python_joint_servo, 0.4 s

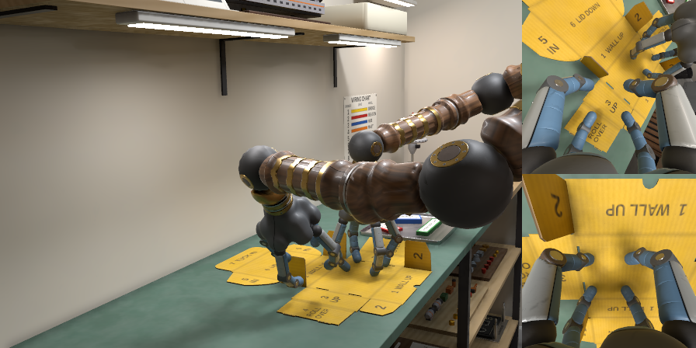R joints 26 67 -101 83 68 -77 17, 691 -47 21, 0 0 -100, 71 70 1, 79, tips 0 -50 179, 51 1 179, 0 49 179, -50 0 179. L joints 50 54 -81 79 88 -75 111, 737 177 88, 0 -61 -79, -1 -79 61, 80, tips 0 49 179, 50 0 179, 0 -50 179, -49 0 179. Torso joints 478. Base. Camera 202 1202 472, 52 -84 -17, -85 -53 -3
right.servo_j([0.452, 1.171, -1.766, 1.450, 1.183, -1.336, 0.302])
right.gripper.move(0.079)
right.move_thumb(0.000, -0.050, 0.179)
right.move_index(0.051, 0.001, 0.179)
right.move_middle(0.000, 0.049, 0.179)
right.move_ring(-0.050, 0.000, 0.179)
left.servo_j([0.877, 0.945, -1.421, 1.375, 1.529, -1.303, 1.932])
left.gripper.move(0.080)
left.move_thumb(0.000, 0.049, 0.179)
left.move_index(0.050, 0.000, 0.179)
left.move_middle(0.000, -0.050, 0.179)
left.move_ring(-0.049, 0.000, 0.179)
torso.move(0.478)
base.move(0.000, 0.000, 0.000)

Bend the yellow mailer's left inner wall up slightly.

right.servo_j([0.447, 1.159, -1.776, 1.434, 1.175, -1.327, 0.303])
right.gripper.move(0.080)
right.move_thumb(0.000, -0.049, 0.178)
right.move_index(0.054, 0.003, 0.181)
right.move_middle(0.001, 0.050, 0.180)
right.move_ring(-0.054, -0.003, 0.180)
left.servo_j([1.058, 0.947, -1.539, 1.540, 1.424, -1.352, 1.984])
left.move_middle(0.000, -0.050, 0.180)
left.move_ring(-0.050, 0.000, 0.179)
